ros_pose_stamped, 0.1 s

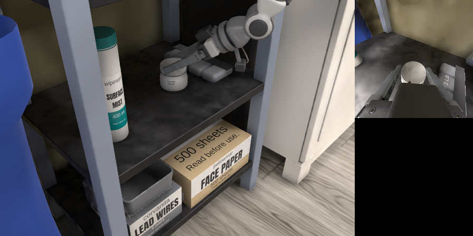R 696 74 498, 75 37 -54, 44 -90 0, 67. Camera 101 628 925, 58 -55 -60, -70 -72 -2
pose: {position: {x: 0.6959, y: 0.0742, z: 0.4977}, orientation: {x: -0.856, y: -0.200, z: -0.465, w: 0.109}}
gripper: {position: 0.0670}

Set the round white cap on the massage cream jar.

pose: {position: {x: 0.6925, y: 0.0741, z: 0.4865}, orientation: {x: -0.875, y: -0.132, z: -0.460, w: 0.069}}
gripper: {position: 0.0560}
